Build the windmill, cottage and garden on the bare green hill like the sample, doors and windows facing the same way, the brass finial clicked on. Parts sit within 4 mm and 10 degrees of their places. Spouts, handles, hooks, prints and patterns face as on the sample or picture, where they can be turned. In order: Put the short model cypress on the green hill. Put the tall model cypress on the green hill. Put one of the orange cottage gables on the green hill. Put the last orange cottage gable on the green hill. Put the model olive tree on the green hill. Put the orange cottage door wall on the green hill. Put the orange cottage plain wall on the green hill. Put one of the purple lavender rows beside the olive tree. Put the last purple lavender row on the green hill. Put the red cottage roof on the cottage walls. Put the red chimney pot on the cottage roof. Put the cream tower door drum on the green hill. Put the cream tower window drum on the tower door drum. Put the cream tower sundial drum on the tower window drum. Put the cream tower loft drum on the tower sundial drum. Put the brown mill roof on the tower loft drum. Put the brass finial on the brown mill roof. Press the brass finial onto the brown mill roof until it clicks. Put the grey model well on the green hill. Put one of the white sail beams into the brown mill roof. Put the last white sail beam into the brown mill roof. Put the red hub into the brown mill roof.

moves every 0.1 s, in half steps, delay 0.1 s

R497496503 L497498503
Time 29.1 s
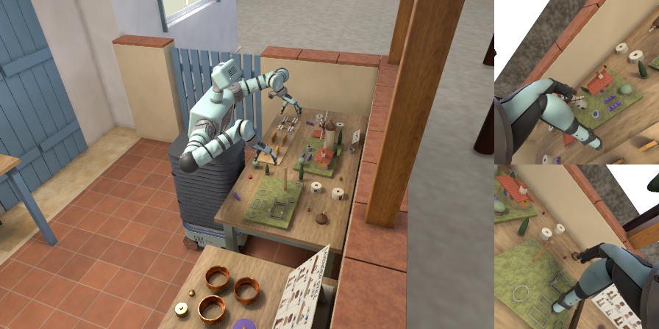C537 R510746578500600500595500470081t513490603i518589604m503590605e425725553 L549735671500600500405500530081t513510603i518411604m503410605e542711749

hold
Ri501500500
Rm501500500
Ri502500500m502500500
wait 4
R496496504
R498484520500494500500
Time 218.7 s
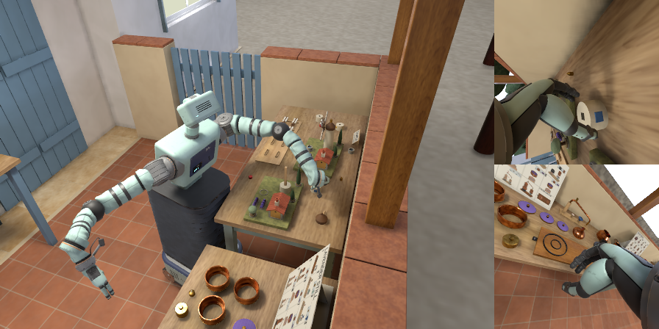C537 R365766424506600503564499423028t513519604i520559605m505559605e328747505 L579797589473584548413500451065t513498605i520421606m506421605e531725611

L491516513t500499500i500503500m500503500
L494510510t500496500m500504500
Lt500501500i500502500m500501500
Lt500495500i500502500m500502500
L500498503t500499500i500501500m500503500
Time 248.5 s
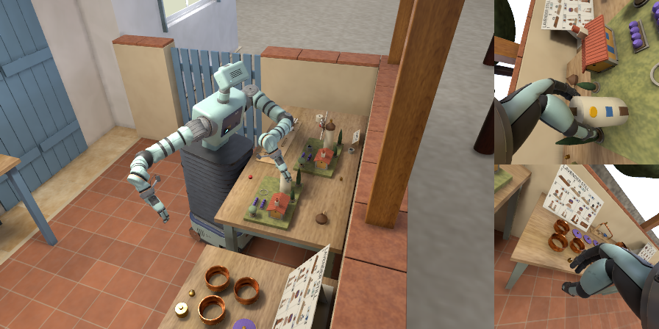C537 R397766511506600503563499423028t513519604i520559605m505559605e361747592 L536778588534593515461500592059t513497605i520425606m506425606e543745672

L490474499
L487454502
L486434509
L493420526
L507416549
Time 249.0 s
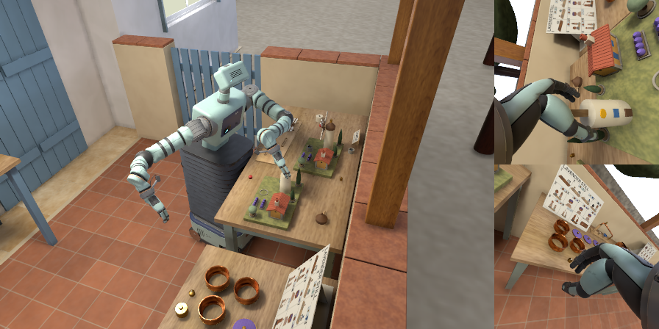C537 R397766510506600503563499423028t513519604i520559605m505559605e361747592 L534769588534593515461500592065t512500605i520422606m506423606e542741670

L521418567
L527426578
L532434585
L534442589
L534448592
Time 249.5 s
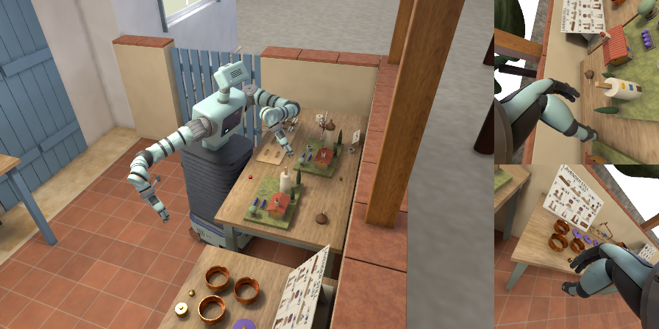C537 R397766511506600503563499423028t513519604i520559605m505559605e361747592 L540749606534593514461501592065t512500605i520422606m506422606e554731681

L537454594
L538458598e539474580
L540462600e535482587
L541470598501500501500e529488590
L540474600502502504500e524496596
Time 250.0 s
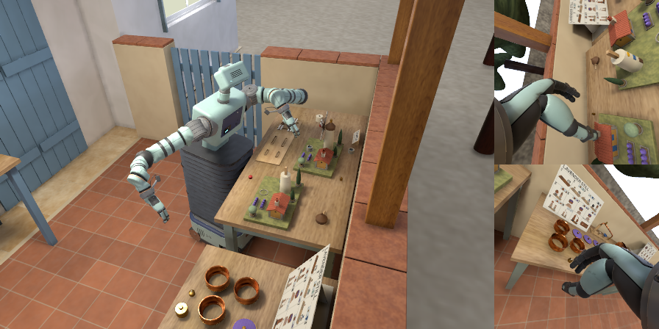C537 R397766511506600503563499423028t513519604i520559605m505559605e361747592 L550737631534593514461501592065t512500605i520422606m506422606e566723704

L540478602502506504500e517508598
L541482604502508507500e512520604
L543488602500508508500t500497501i499500500m500502500e503526605
L543492602500508508500t500500499i500499500m500499500e496532606
L543494602500510508500t500495500i499501500m500502499e488534604
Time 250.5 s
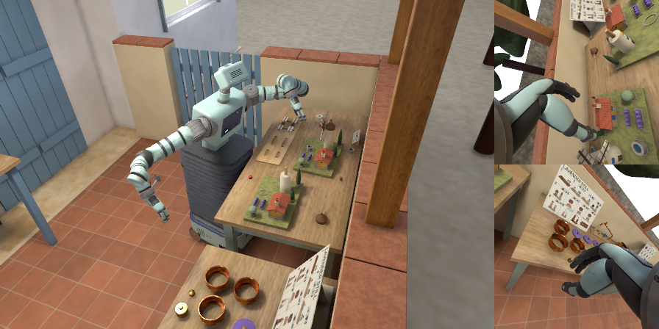C537 R397766511506600503563499423028t513519604i520559605m505559605e361747592 L562732658531595511467499595065t512500605i520422606m506423606e571726732

L543500602500510508500t501488500i500506500m500506499e479538599
L543504605500510508500t500502500i500500499m500499500e472540595
L543508605500510508500e467544586
L543512602500508508500e465544573
L543514602502508507500i500498500e464542562
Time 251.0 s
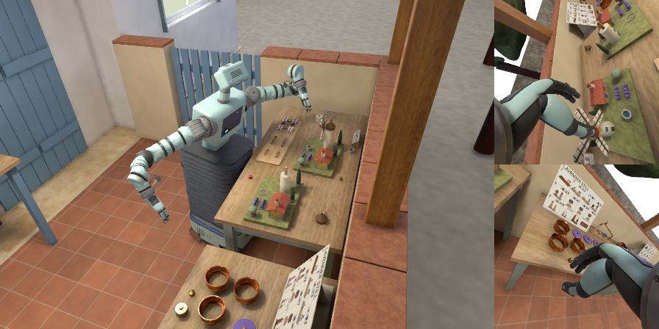C537 R397766511506600503563499423028t513519604i520559605m505559605e361747592 L574732686524597507477498597060t513496605i520424605m506424605e565738760

L541520601502510507500e463546553
L543524599500510508500e466546545
L543528599500508508500e467542537
L541532598502508507500e465530539
L540534597502510507500m500499500e463516542
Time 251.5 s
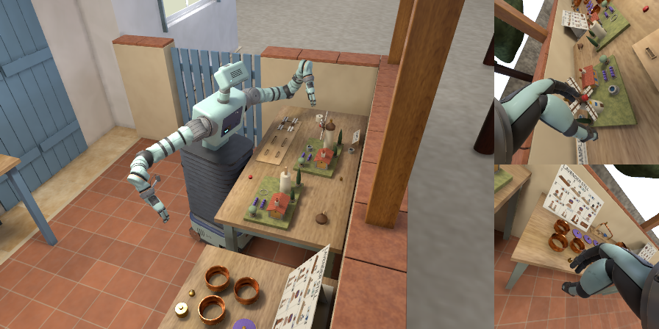C537 R397766511506600503563499423028t513519604i520559605m505559605e361747592 L586739713517598504487498599066t512500605i520422605m506422605e555751774

L538540596502510507500e463506542
L540544594499510507500e464504538
L538548593499508507500e472504529
L536552589502508507500e479500521
L536556586502510507500e484498515
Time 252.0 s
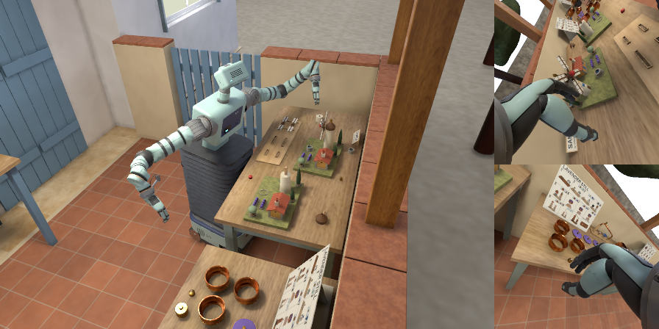C537 R397766511506600503563499423028t513519604i520559605m505559605e361747592 L597750738510599501497499600066t512500605i520422605m506421605e546754784

L535560584500510508500e491494510
L532566582500510508500e498492506
L531572576502510507500e505498494
L530576572500508506500e513498488
L527580566502506504500e519504482
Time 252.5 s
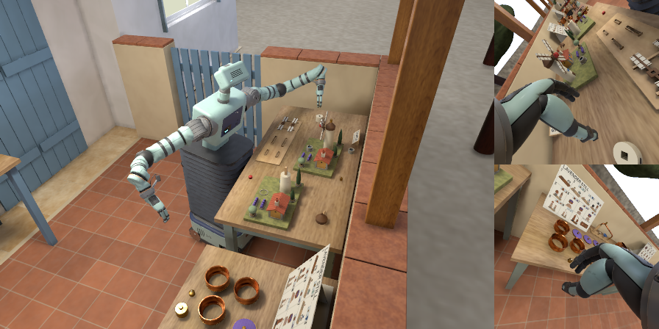C537 R397766511506600503563499423028t513519604i520559605m505559605e361747592 L606768760503600500507500600066t512500605i520422605m506421605e544753786

L523584558503504503500
L515576543501502501500
L507558528
L502536515
hold
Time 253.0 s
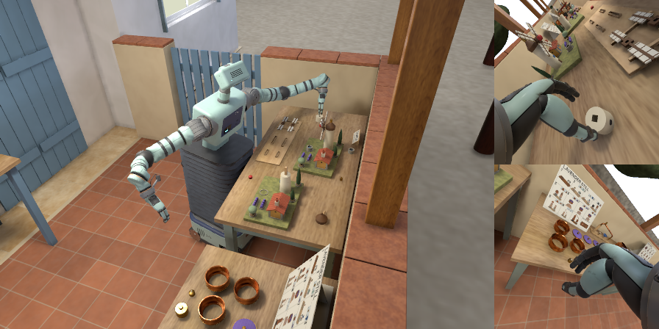C537 R398766511506600503563499423028t513519604i520559605m505559605e361747592 L612789773500600499510501599066t512500605i520422605m506421605e549756780

L499500501
hold
hold
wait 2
L497498500
hold
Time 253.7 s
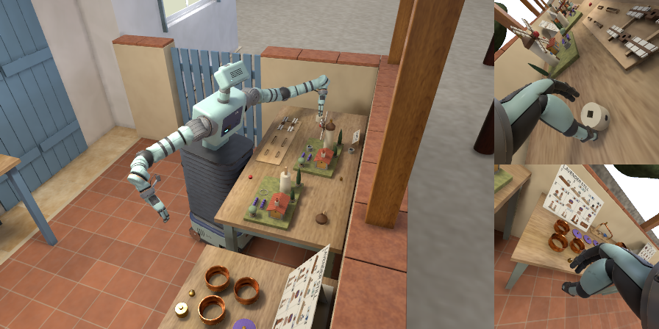C537 R397766511506600503563499423028t513519604i520559605m505559605e361747592 L612791774500600500510500599066t512500605i520422605m506421605e549757779

L497498500
hold
hold
L499516499t500499500i500501500m500501500
L500534497t500497501i500503501m500502500
L500534500t500499500i500502500
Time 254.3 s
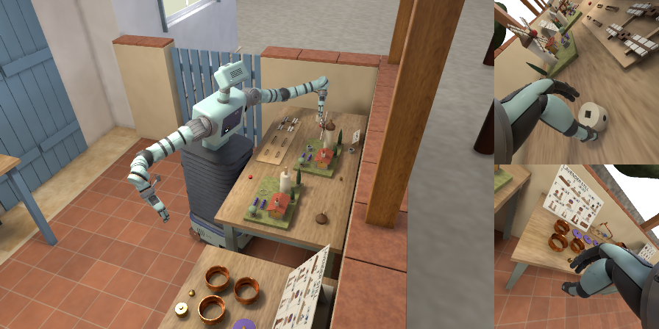C537 R397766511506600503563499423028t513519604i520559605m505559605e361747592 L612794774500600500510500599065t512500605i520422605m506422605e549758779

L499530501m500501500
L499524501t500493500i500504500m500503500
L497518500t500499500i500502500m500503500
Lt500498500i500502500
Lt500498500i500503500m500503500
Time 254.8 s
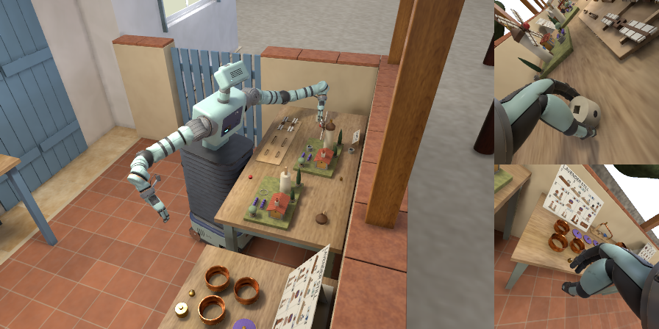C537 R397766511506600503563499423028t513519604i520559605m505559605e361747592 L612801773500600500510500599057t513495605i520426605m506425605e549762777

L499498501t501489499i500507500m500506499
Lt500499499i500504500m500505500
Lt500499499i500505500m500505500
Li500501500m500505500
Li500500499m500505500
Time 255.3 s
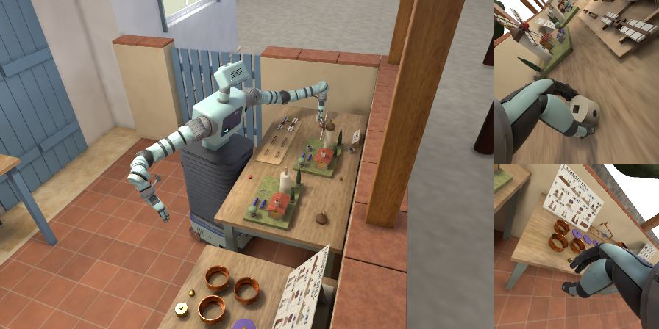C537 R397766511506600503563499423028t513519604i520559605m505559605e361747592 L612801773500600500510500599048t513492604i520432605m506432605e549762777

Li500499500m500505500
Lt500492500i500504500m500502499
Lt501483499i499508500m500505499
Lt501476497i499511499m499508498
L499490501t501479497m499510498
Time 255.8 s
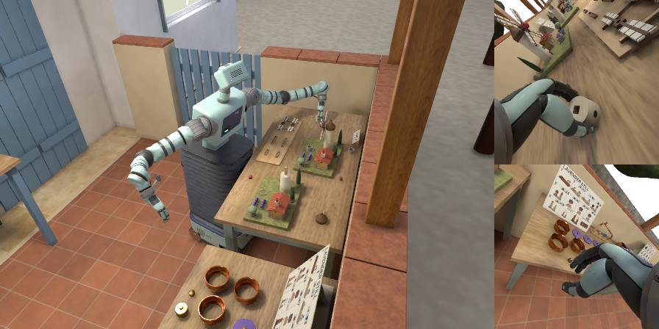C537 R397766511506600503563499423028t513519604i520559605m505559605e361747592 L612801773500600500510500599043t513489604i520434605m506434605e549762777

L497480500t501479496i499512498m500512497
L497468500m500512497
L499460501
L499466501
hold
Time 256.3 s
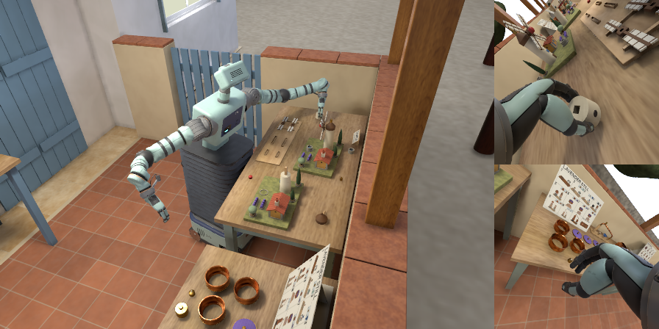C537 R397766511506600503563499423028t513519604i520559605m505559605e361747592 L612795774500600500510500599042t513489605i520434605m505434605e549759778

L499494499
hold
hold
L494478489
L487458472
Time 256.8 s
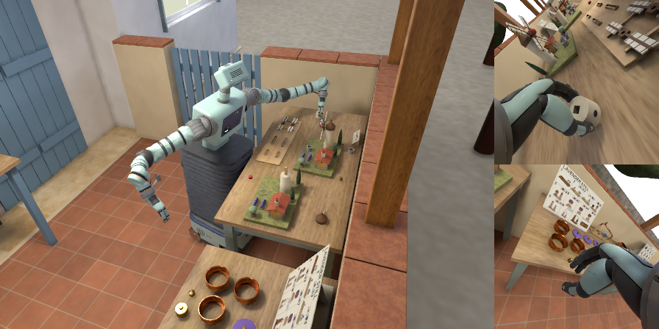C537 R397766511506600503563499423028t513519604i520559605m505559605e361747592 L612793773500600500510500599042t513489605i520434605m505434605e549758779

L476452449500498500500e477512520
L467452428499496501500
L464456414499494501500
L461462409497492500500
L461468409497492500500e487522502
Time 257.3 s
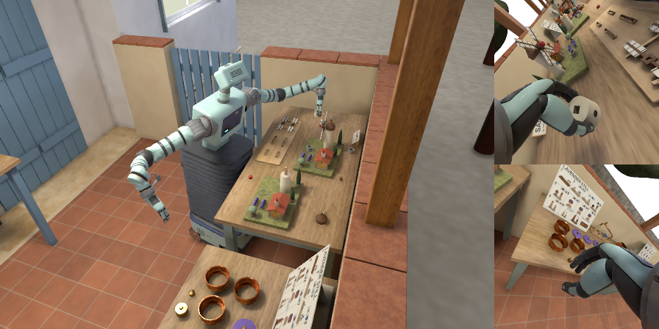C537 R397766511506600503563499423028t513519604i520559605m505559605e361747592 L605781755500600501507499600042t513489605i520434605m505434605e543761784

L462470407499492501500e494518495
L462472404499490501500e501512493
L460472406497492500500e506508490
L460474406497492500500e512506487
L462474407497492500500e517502481
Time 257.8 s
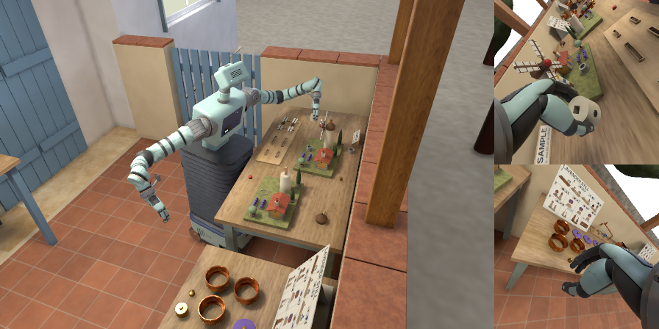C537 R397766511506600503563499423028t513519604i520559605m505559605e361747592 L594774729500600501498499600042t513489605i520434605m505434605e541764784

L462474407497492500500e523498477
L460474406497492500500e528494474
L460476406499492501500e534490468
L462476404499492501500e538486464
L462476404497490500500e541484456
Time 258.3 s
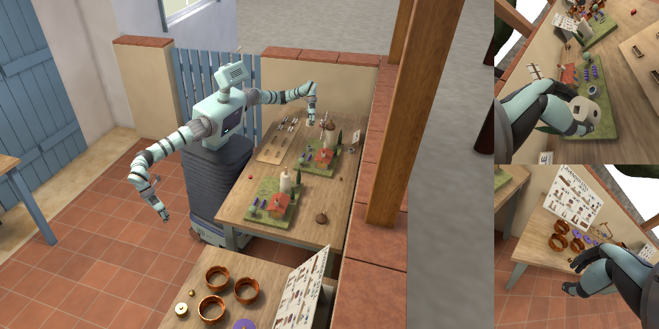C537 R397766511506600503563499423028t513519604i520559605m505559605e361747592 L583768702499600501491499600042t513489605i520434605m505434605e548763777

L460476406497490500500e542484449
L462476407499492499500e545482441
L462476407499492499500e544482432
L462478404497492500500e542484422
L462476404497492500500e539484414
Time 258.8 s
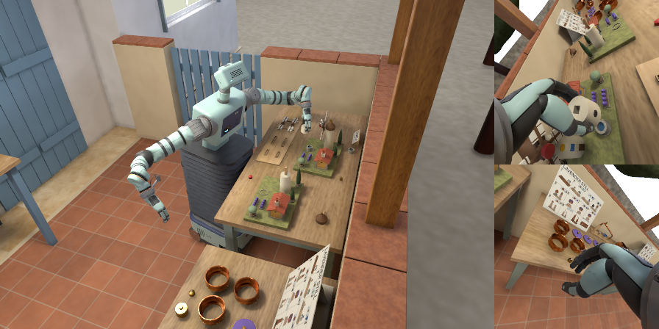C537 R397766511506600503563499423028t513519604i520559605m505559605e361747592 L572763676500600501482498598042t513489605i520434605m505434605e560757762

L462476404497492500500e536484409
L462478404497492500500e530482403
L462478404497492500500e522482400
L460478406499492499500e515480396
L460478406499490499500e507480396
